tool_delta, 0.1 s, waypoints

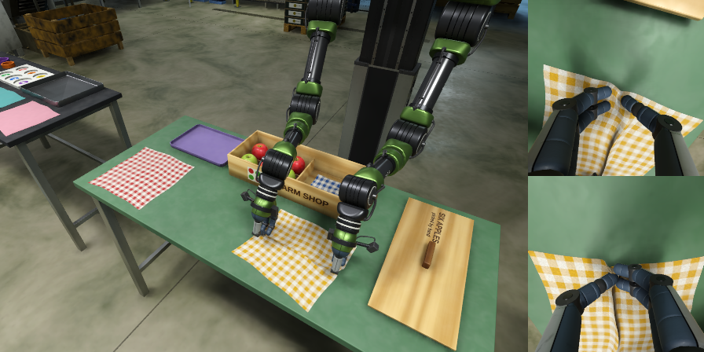R 0 757 636, 1 100 2, 55 -2 83, 0, tips 0 -6 141, 12 5 144, -12 6 144. L 206 748 510, 1 100 2, -42 2 -91, 13, tips 0 16 145, 12 -14 146, -12 -14 146. Base. Camera 772, 0 64 77, 100 0 0

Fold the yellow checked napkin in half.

R500500501500500500500t500514492i500489495m500488495 L496508493499500501517t500511500i500489500m500489500 B500500500
